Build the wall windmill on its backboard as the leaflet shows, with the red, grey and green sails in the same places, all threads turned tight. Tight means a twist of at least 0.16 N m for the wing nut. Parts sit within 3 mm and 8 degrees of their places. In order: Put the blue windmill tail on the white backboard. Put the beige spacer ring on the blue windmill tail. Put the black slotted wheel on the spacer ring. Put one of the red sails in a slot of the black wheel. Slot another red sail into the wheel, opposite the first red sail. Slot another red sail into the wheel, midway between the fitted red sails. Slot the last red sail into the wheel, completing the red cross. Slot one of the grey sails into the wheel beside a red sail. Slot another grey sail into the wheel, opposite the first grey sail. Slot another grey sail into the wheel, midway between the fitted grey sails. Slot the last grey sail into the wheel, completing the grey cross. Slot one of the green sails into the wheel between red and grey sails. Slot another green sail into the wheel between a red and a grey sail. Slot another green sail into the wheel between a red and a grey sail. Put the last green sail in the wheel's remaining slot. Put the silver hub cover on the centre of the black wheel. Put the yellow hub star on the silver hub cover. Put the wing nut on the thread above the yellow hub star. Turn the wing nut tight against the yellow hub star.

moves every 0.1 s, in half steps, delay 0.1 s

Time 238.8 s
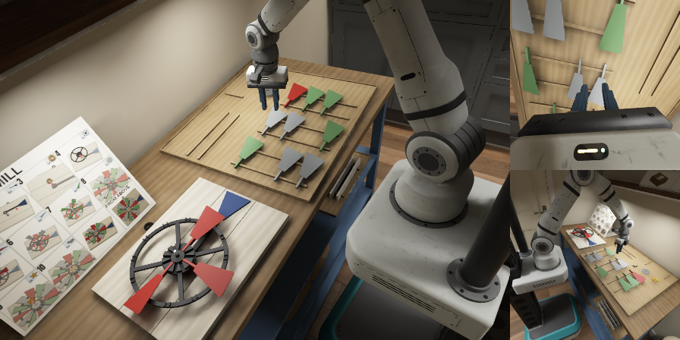C544 R498656485499600499405500531026e544540427

R541506603503528499500
R540516600501528498500
R540528595500526500500
R534546581502518501500
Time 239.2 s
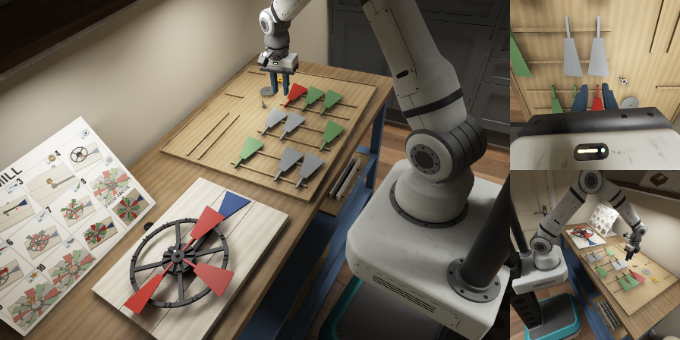C544 R507660506500600499413500549026e546547440

R524560561
R513558533
R505544512
R502522501
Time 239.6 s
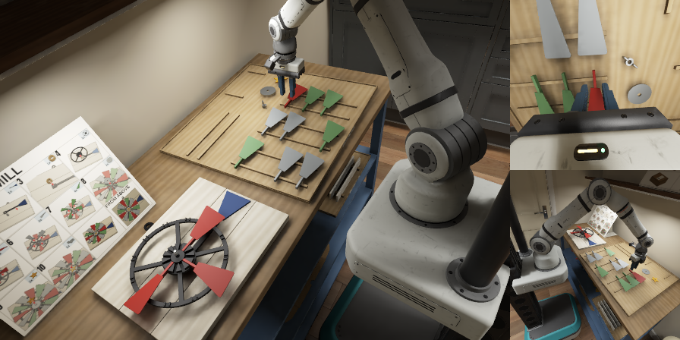C544 R509671512500600500413500550026e545555448

hold
R500500500
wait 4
R500510500
R500520500
